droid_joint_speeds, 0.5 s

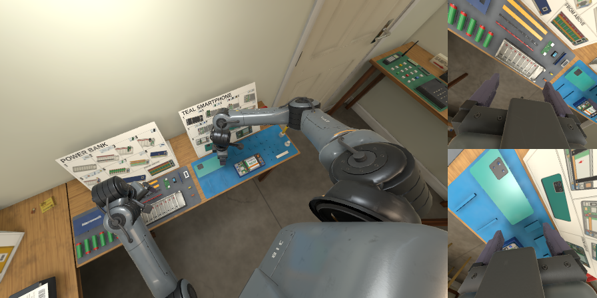R joints 34 47 -58 90 -75 -34 75, 406 -298 86, 0 0 -100, 68 -73 0, 84. L joints 17 -7 -16 94 -6 -112 23, 496 87 221, 0 0 -100, 0 -100 0, 94. Torso joints 594. Base. Head -52 66. Camera 197 -47 902, 25 -32 -91, -79 -62 0

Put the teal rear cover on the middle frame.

[0.16, -0.41, -0.23, -0.46, 0.19, -0.05, -0.76, 0.10, 0.00, 0.00, 0.00, 0.00, 0.00, 0.00, 0.00, 0.00, 0.000, 0.000, 0.000, 0.000, 0.00, 0.00]
